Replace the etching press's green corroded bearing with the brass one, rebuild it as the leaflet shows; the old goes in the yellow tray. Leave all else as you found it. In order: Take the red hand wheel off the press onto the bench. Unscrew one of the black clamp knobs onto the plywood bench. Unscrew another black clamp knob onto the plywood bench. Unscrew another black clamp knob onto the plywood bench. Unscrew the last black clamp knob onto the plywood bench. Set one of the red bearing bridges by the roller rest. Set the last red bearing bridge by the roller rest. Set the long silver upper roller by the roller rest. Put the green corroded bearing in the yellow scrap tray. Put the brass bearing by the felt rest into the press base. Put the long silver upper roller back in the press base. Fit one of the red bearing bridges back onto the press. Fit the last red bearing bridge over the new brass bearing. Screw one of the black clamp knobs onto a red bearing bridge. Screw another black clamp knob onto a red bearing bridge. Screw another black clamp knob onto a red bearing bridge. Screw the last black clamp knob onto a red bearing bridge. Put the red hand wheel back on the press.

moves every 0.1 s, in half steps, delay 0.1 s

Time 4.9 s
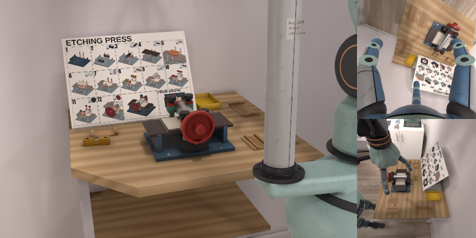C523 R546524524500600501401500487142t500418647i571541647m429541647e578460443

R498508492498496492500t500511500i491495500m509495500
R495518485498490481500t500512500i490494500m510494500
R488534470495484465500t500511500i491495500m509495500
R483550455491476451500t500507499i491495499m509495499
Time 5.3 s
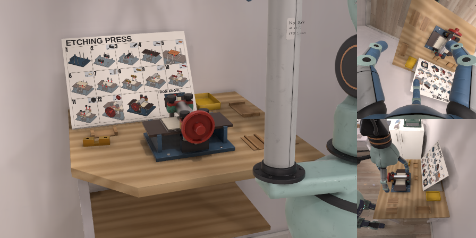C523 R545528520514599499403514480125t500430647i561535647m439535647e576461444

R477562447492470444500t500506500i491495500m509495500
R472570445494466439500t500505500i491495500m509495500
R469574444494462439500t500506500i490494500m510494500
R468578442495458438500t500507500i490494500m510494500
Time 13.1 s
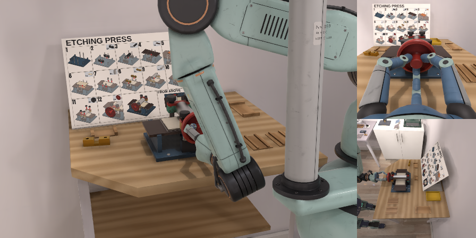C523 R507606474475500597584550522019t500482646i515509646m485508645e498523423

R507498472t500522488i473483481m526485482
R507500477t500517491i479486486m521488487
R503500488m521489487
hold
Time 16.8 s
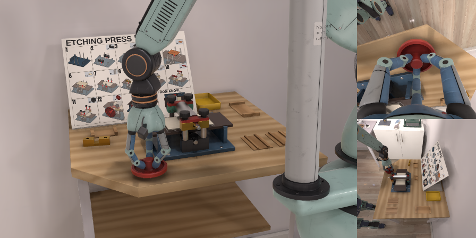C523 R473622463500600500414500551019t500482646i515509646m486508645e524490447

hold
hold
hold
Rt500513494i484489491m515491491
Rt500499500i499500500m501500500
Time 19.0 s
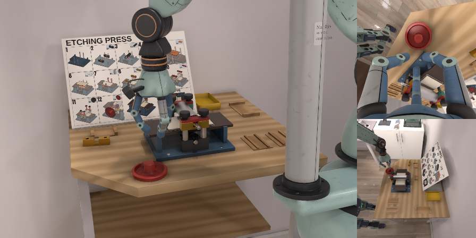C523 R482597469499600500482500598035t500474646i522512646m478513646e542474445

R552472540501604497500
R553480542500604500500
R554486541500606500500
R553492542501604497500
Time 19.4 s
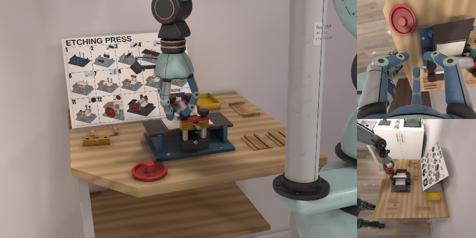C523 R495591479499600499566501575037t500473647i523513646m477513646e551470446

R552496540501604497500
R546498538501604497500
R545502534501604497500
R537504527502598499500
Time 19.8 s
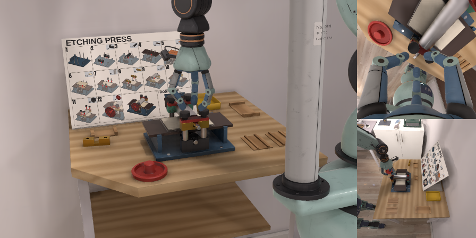C523 R504590486500600499599500515037t500473647i523513646m477513646e556469448

R527502520502588499500
R515502513500564500500
R507502506500538500500
R501500502501518497500
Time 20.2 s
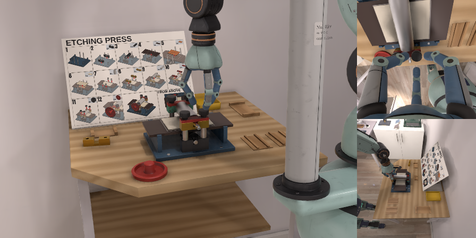C523 R510591490499600500590500456037t500473647i523513646m477513646e558469449

hold
R499500498500500500500
hold
hold
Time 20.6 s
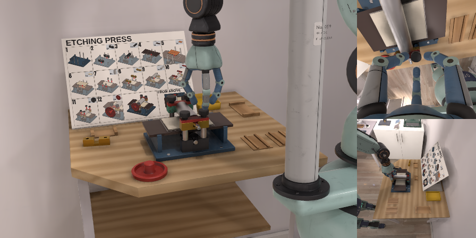C523 R510591490500600500589500454037t500473647i523513646m477513646e558469449

R499514498500502500500
R498528496
R499530498
R499524498
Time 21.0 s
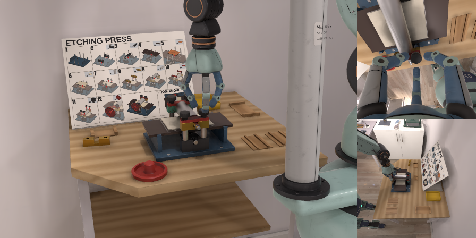C523 R509595490500600500588500453037t500473647i523513646m477513646e556470451

R500512500
R500504500
Rt500504500i496498500m504497500
hold
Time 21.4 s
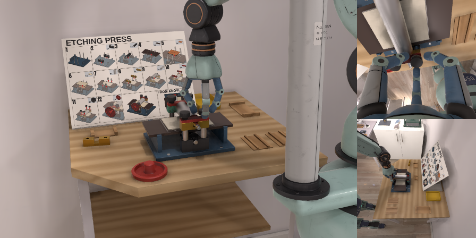C523 R509597490500600500588500453037t500474646i523513646m477513646e555471451

Rt500505500i496498500m504497500
Rt500504500i496498500m504498500
Rt500501500i498499499m502499499
Rt500507498i491495496m510495496
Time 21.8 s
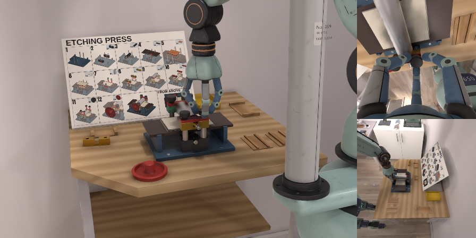C523 R509597490500600500588500453024t500479646i517510646m483510646e555471451

Rt500513493i483490490m518490490
Rt500518491i478487487m523487486
hold
Rm521488487
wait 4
R501498502
hold
hold
R501498502500484500500
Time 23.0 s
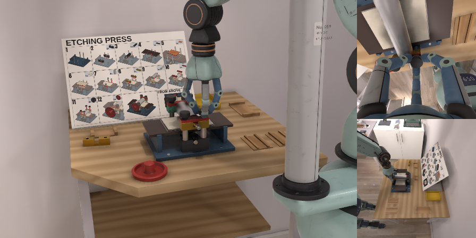C523 R509597490500600500589500454021t500481645i516509645m484508645e555471451

R501498502500466500500
R501498502500460500500
R500498500500460500500i481487488m523491487
R500498500500458500500
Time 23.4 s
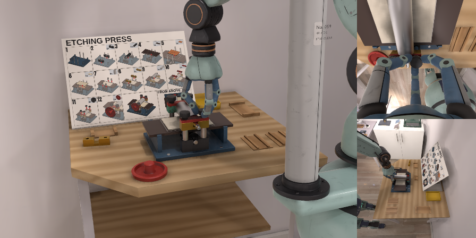C523 R509597490500600500599500483021t500482645i513512645m482504645e555471451

R500498500500456500500i484484488m525495487
R500496500500450500500i485482488m526497487
R500496500500438500500i487480488m527499487
R500498500500416500500i487478488m528501487
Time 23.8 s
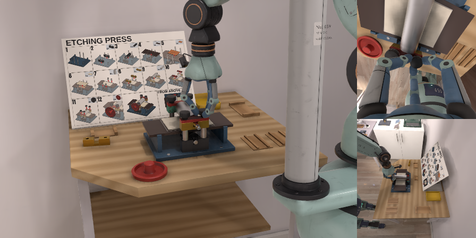C523 R509597490500600500596500527021t500482645i512514645m481503645e555471451

R500498500500396500500
R501496502501388502500i487478488m528500487
R499498503499386503500i482482487m524496487
R497498504498388501500
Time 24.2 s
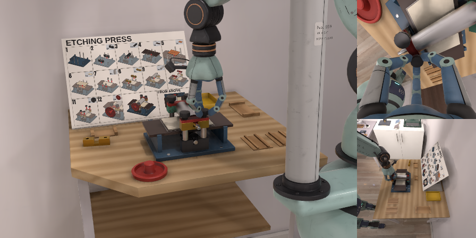C523 R510597489500600500553500585021t500482645i519508646m487509645e555471451

R495498504500388500500i478486486m520493488
R495498503500388500500
R495498503500388500500
R494498501498388501500
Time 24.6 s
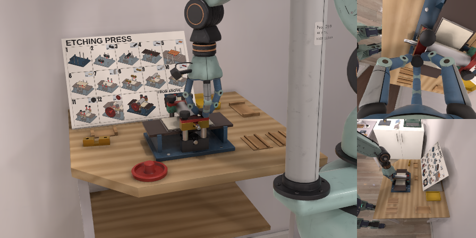C523 R510597490500600500461500592021t500482645i519508646m486509645e555471451

R496498500498388501500
R496498500500388500500i478485486
R496498497500388500500
R496498497500388500500
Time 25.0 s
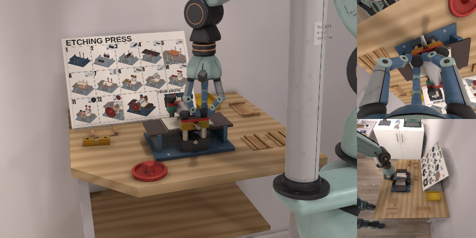C523 R510597490500600500409500541021t500482645i518508646m486508645e555471451

R498498496500388500500
R498498496500388500500
R500498496500388500500
R500498496500388500500
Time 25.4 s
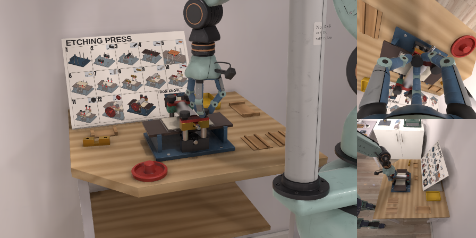C523 R509597490500600500414500449021t500482645i519508646m486509645e555471451

R501498497500388500500i478486486m520494489
R503498496500390500500
R504498498500386500500
R504498498500388500500
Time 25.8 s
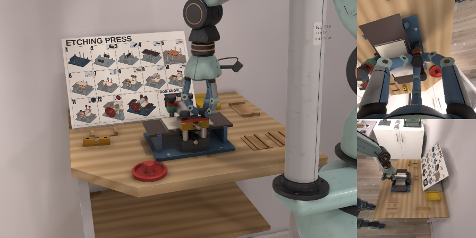C523 R509597490499600500472500404020t500482645i518509646m486509645e555471451

R504498498500388500500t500511494i483489490m515495492
R504498500500388500500t500504498i494496497m506498497
R504498500500396500500t500499500i501500500m499500500
R503498501500436500500t500497500i503500500m498502500
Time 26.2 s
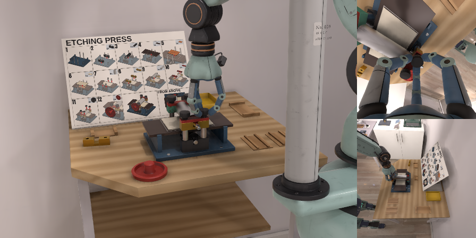C523 R509597490500600500557500418024t500481645i518511646m483508646e555471451

R503498501t500495500i505501500m498503500
Rt500493501i506502500m495505500
Rt500495501i503502500m495506500
Rt500497501m495504500
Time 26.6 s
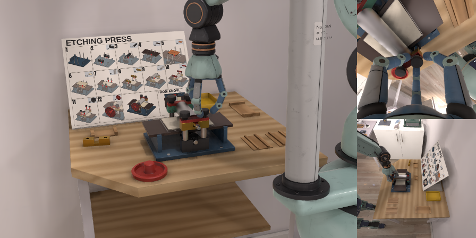C523 R509597490500600500560500420036t500474646i524512646m478514646e555471451

Ri500501500m498501500
Rt500499500
R500502500t500499500
hold
hold
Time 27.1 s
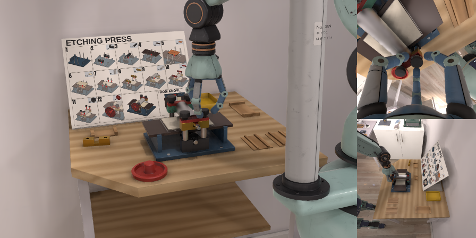C523 R509597490500600500560500420038t500473646i523513646m476514646e555471451

hold
R499496498500548500500
R499492498500598500500
R500494500500616500500
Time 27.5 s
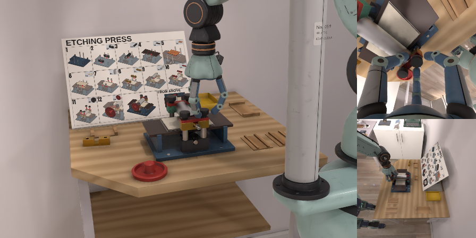C523 R509596490499600500516500401038t500473646i523513646m476514646e555470451

R500498500499618498500
R500500500499618498500
R498500501502616499500m499499501
R498500501502618499500
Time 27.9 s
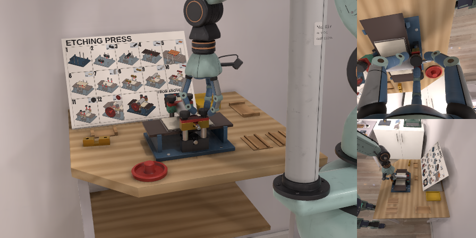C523 R509596490500600500433500426038t500473646i523513646m477513646e555470451

R500500500500618500500
R500500500500618500500
R501500502500616500500
R500500500500618500500
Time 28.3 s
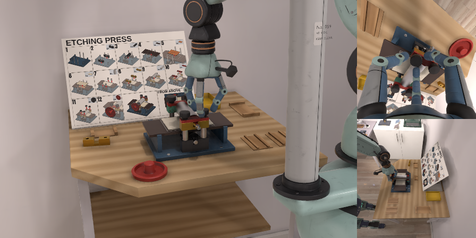C523 R509596490500600500400500507038t500473646i523513646m476513647e555470451

R500500500500618500500
R500500500500618500500
R500500500500616500500
R500500500500616500500i500501501
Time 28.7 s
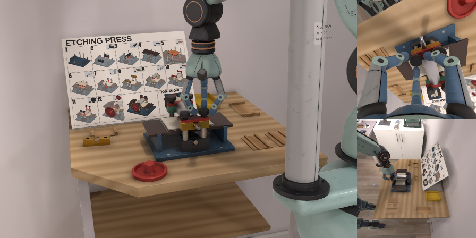C523 R509596490500600500434500575037t500473646i523512646m476513647e555470451

R500502500500618500500
R500500500500618500500
R500500500500618500500
R500500500500616500500
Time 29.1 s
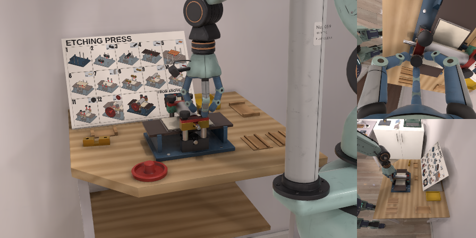C523 R509596490500600500518500598038t500473646i524514647m476513647e555470451

R500500500500618500500
R500500500500618500500
R500500500502616499500
R500502500502616499500
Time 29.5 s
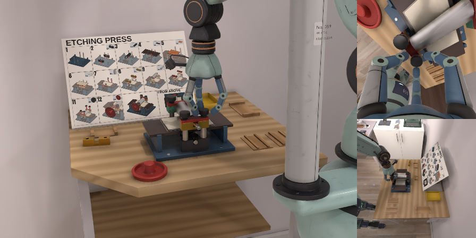C523 R509596490500600500593500537038t500473646i523514647m476513647e555470451

R500504500500618500500t500504500i495497500m505498500
R500504500500620500500
R500504500500610500500t500504500i495497500m505498500
R500502500500566500500t500504501i496498500m504498500
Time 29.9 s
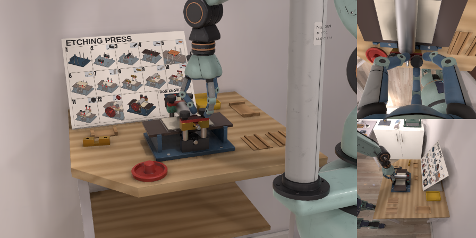C523 R509597490500600500593500462029t500477646i519511647m481511647e555471451

R500502500500522500500t500501500i497498499m502498499
R500500500500504500500t500505498i493496497m507496497
Rt500508496i488493494m511494494
R500500500500492500500t500505498i492496496m507496497
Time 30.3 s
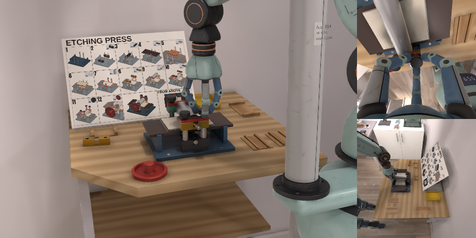C523 R509597490500600500589500454023t500480646i517509646m483510646e555471451

R500500500500450500500i491496496m508495496
R500498500500404500500t500505498i491495496m509495496
R499498498500384500500
R499498498500384500500t500507497i490493495m511495495
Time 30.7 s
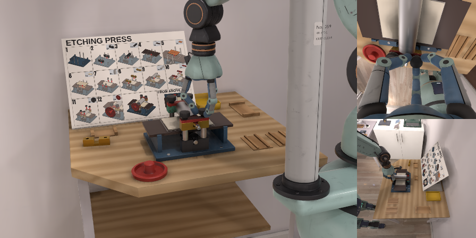C523 R509597490500600500598500522023t500480646i516510646m483509646e555471451

R500498500500382500500t500508496i488493493m513495494
R500500500500382500500i487492493m513494494
R500498500498382501500
R500498500498384501500i488493494
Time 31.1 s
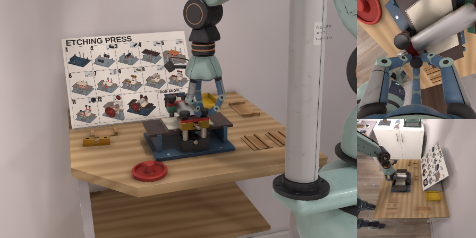C523 R509597490500600500553500585022t500480645i516509646m483509646e555471451

R500498500500384500500
R500498500500382500500
R500498500500382500500
R500498500500382500500
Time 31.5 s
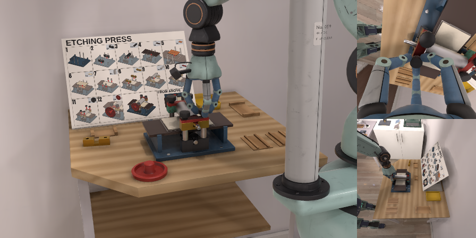C523 R509597490500600500457500590022t500480645i516509646m483509646e555471451

R500498500500382500500
R500498500498382501500
R500498500498382501500
R500498500500382500500
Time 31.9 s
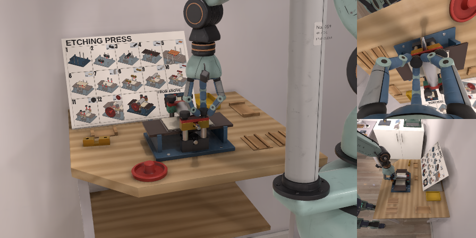C523 R509597490500600500403500522022t500480645i516509646m483509646e555471451

R500498500500382500500
R500498500500382500500
R500498500500384500500
R500498500500382500500
